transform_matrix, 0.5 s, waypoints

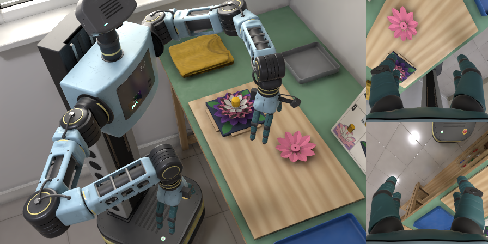R 382 -286 197, 0 0 -100, 0 100 0, 112, tips 19 -66 131, 19 66 131, -19 66 131, -19 -66 131. L 523 50 254, 0 0 -100, 0 -100 0, 112, tips 19 66 131, 19 -66 131, -19 -66 131, -19 66 131. Base. Camera 756 -761 1250, -36 55 -76, 89 44 -10
right matrix: -1.000 0.000 -0.001 0.382 0.000 1.000 0.002 -0.286 0.001 0.002 -1.000 0.197; gripper: 0.112; thumb: 0.019 -0.066 0.131; index: 0.019 0.066 0.131; middle: -0.019 0.066 0.131; ring: -0.019 -0.066 0.131
left matrix: 1.000 0.000 -0.001 0.523 0.000 -1.000 0.002 0.050 -0.001 -0.002 -1.000 0.254; gripper: 0.112; thumb: 0.019 0.066 0.131; index: 0.019 -0.066 0.131; middle: -0.019 -0.066 0.131; ring: -0.019 0.066 0.131
base: 0.000 0.000 0.000

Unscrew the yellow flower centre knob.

right matrix: -1.000 0.000 -0.001 0.382 0.000 1.000 0.001 -0.286 0.001 0.001 -1.000 0.197
left matrix: 0.768 -0.640 0.003 0.462 -0.640 -0.768 0.002 0.120 0.001 -0.004 -1.000 0.218; gripper: 0.077; thumb: 0.019 0.044 0.131; index: 0.019 -0.045 0.131; middle: -0.019 -0.045 0.131; ring: -0.019 0.045 0.131
